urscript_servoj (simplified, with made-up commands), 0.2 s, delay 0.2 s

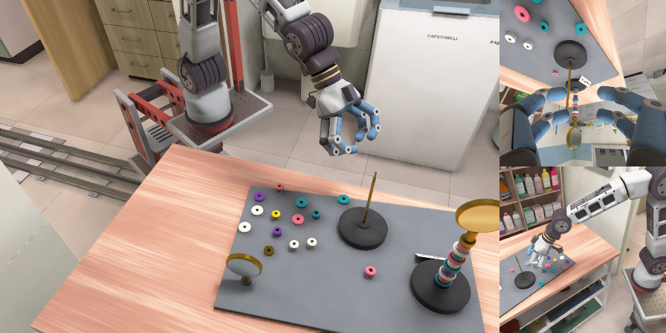R joints 1 10 107 2 24 -92, 935 -8 1053, 62 0 -78, 0 100 1, 39, tips 18 -28 131, 18 27 130, -18 27 130, -18 -27 131. Torso joints 297. Base. Camera 1261 -529 1607, -57 41 -71, 64 76 -7
servoj([0.0187, 0.1766, 1.8735, 0.0353, 0.4219, -1.6130])
rq_move(176)
set_thumb([0.018, -0.028, 0.131])
set_index([0.018, 0.027, 0.130])
set_middle([-0.018, 0.027, 0.130])
set_ring([-0.018, -0.027, 0.131])
set_torso([0.297])
set_base([0.000, 0.000, 0.0000])

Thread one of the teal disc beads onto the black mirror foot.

servoj([0.0188, 0.1705, 1.8873, 0.0361, 0.4146, -1.6132])
set_thumb([0.018, -0.028, 0.130])
set_ring([-0.018, -0.027, 0.130])
set_torso([0.261])
